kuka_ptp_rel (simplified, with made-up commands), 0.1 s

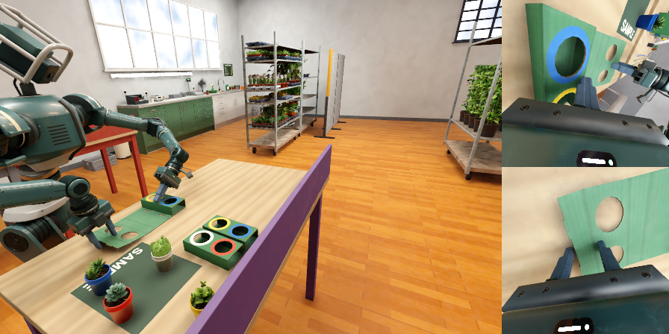R joints 62 76 -93 133 -116 63 -90, 303 -250 22, 9 16 -98, 48 86 19, 46. L joints 70 22 -94 79 -54 57 8, 412 -51 52, -37 -68 -64, -31 -56 77, 0. Torso joints 440. Base. Camera 764 -913 501, 3 93 -36, 100 -5 -4

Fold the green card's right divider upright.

; hold
